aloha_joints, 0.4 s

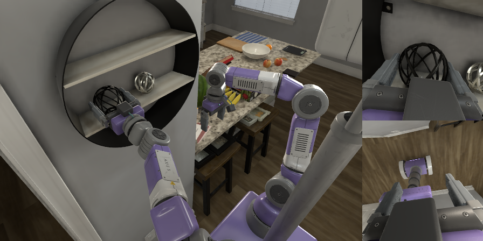R joints 2 7 21 94 -21 87 22, 384 -174 1376, 0 0 -100, 0 -100 0, 94. L joints -58 -7 -36 114 -143 33 121, 531 175 1595, 99 0 14, 0 -100 0, 94. Torso joints 405. Camera -29 392 2006, 54 -51 -67, -69 -72 -1
[-1.014, -0.130, -0.622, 1.995, -2.505, 0.582, 2.106, 1.00, 0.043, 0.118, 0.375, 1.643, -0.373, 1.512, 0.378, 1.00, 0.405]

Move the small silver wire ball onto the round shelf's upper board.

[-1.002, -0.297, -0.475, 2.135, -2.347, 0.684, 1.899, 1.00, 0.043, 0.118, 0.374, 1.643, -0.373, 1.512, 0.377, 1.00, 0.405]
